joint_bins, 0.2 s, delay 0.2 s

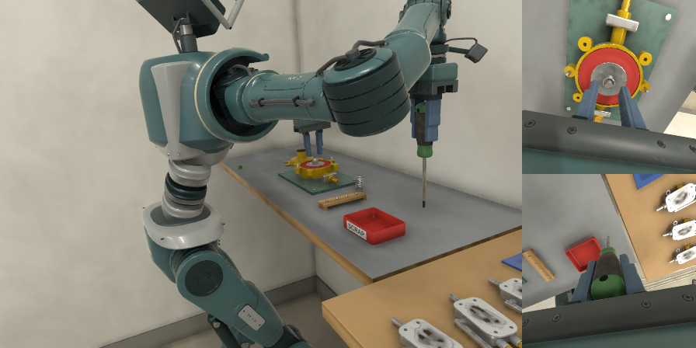R joints 108 90 -87 118 -79 111 -131, 319 -418 229, -2 -1 -100, -32 -95 2, 32. L joints 88 31 -93 108 88 -86 -19, 414 80 95, 0 -1 -100, -99 10 0, 30. Torso joints 403. Base. Camera -234 -866 380, 41 87 -29, 88 -45 -11

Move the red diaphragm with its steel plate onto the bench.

128 128 128 128 128 128 128 0 127 128 127 127 126 129 128 69 128 128 128 128
